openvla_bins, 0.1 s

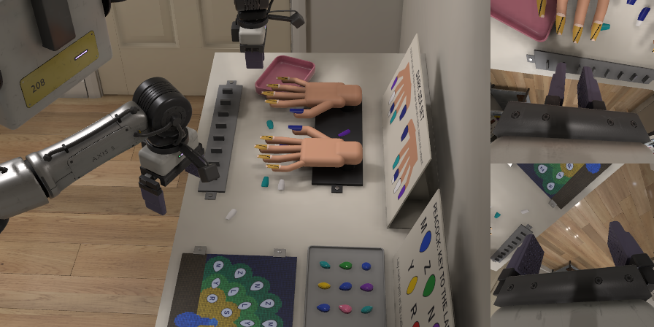R -119 39 1393, 6 74 67, -58 57 -58, 94. L 23 -239 1875, 6 74 67, -10 67 -73, 21. Base. Camera 1232, -6 -74 -67

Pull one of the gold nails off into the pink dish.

128 128 128 128 128 128 255 128 128 129 128 128 128 56 128 128 128
